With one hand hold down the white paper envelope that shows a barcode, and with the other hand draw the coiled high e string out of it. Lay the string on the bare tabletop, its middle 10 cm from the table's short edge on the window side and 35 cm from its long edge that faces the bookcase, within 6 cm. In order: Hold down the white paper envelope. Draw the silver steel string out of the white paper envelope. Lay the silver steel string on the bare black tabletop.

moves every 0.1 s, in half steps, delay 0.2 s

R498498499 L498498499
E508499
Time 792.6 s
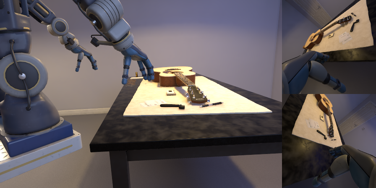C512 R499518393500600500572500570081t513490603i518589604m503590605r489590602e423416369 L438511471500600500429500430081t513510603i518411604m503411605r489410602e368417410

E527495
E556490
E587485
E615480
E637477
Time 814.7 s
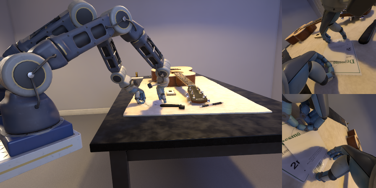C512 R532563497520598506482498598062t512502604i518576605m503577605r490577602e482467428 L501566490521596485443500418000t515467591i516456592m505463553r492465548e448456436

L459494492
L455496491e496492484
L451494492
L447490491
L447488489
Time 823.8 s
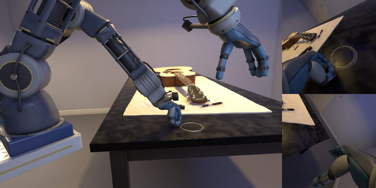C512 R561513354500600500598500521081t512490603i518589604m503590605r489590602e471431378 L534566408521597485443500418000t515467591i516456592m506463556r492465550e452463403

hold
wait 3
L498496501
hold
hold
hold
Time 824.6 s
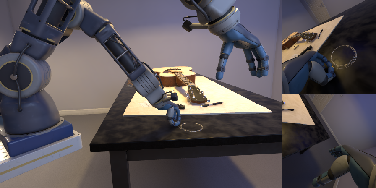C512 R561513354500600500598500521081t512490603i518589604m503590605r489590602e471431378 L534566408521597485443500418000t515467591i516456592m506463556r492465550e452462404

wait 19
Lt500498499i500502499
Lt500499500i500501500
Lt500502500i500498500
Lt500504500i500496500
Lt500510500i499489500m500500502r500501501
Li499490500m500500504r500501503
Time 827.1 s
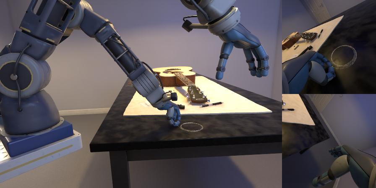C512 R561513354500600500598500521081t512490603i518589604m503590605r489590602e471431378 L534566408521597485443500418000t515469591i516454592m506463556r492465550e452462404

Li499493500m500500505r500501504
Lm500500504r500501504
Li499499500m500500503
Lr500500502
hold
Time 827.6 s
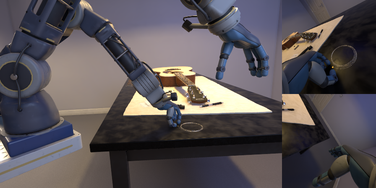C512 R561513354500600500598500521081t512490603i518589604m503590605r489590602e471431378 L534566408521597485443500418011t515477591i515444592m506463562r492466555e452462404

hold
L498494500
L498490500
L498484500
L496474499
L492460498
L482444498
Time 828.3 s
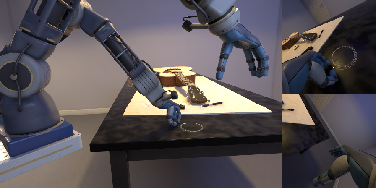C512 R561513354500600500598500522081t512490603i518589604m503590605r489590602e471431378 L534564408521597485443500418011t515477591i514444592m506463562r492466555e451460404

L470430495e465446518
L457424491
L449424491
L445432490
L448446493
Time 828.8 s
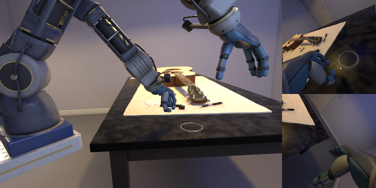C512 R561513354500600500598500521081t512490603i518589604m503590605r489590602e471431378 L527547406521596485443500418011t515477591i514444592m506463562r492466555e440445407

L460464494
L474478496
L488490497
hold
hold
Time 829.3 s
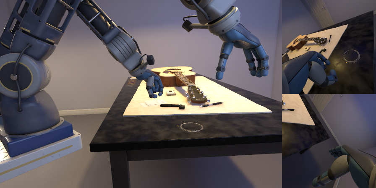C512 R561513355500600500598500522081t512490603i518589604m503590605r489590602e471431378 L517536405521596485443500418011t515477591i514444592m506463562r492466555e431437408

L498498500
hold
hold
hold
hold
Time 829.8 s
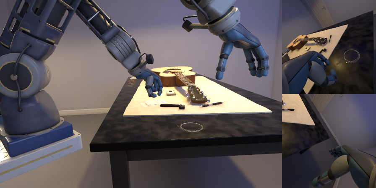C512 R561513355500600500598500522081t512490603i518589604m503590605r489590602e471431378 L516536405521597485443500418011t515477591i514444592m506463562r492466555e431437408

hold
hold
hold
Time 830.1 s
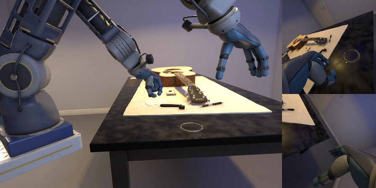C512 R561513354500600500598500521081t512490603i518589604m503590605r489590602e471431378 L516536405521597485443500418011t515477591i514444592m506463562r492466555e431437408

hold
hold
hold
hold
hold
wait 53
done
